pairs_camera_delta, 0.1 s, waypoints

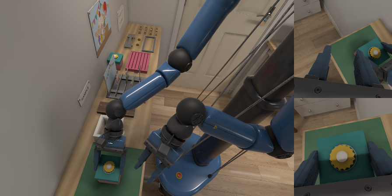R -143 263 584, -14 98 10, -99 -14 2, 87. L -4 217 458, -53 81 25, -70 -58 41, 44. Base. Camera 724, 7 -63 -78

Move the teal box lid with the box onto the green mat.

R: position x=-1 y=+13 z=+14 rotation rx=+0.0 ry=+0.2 rz=+0.4 grip=-2 | L: position x=+0 y=-1 z=+0 rotation rx=+0.1 ry=+0.1 rz=+0.0 | base forward=+0 left=+0 turn_left=+0.0
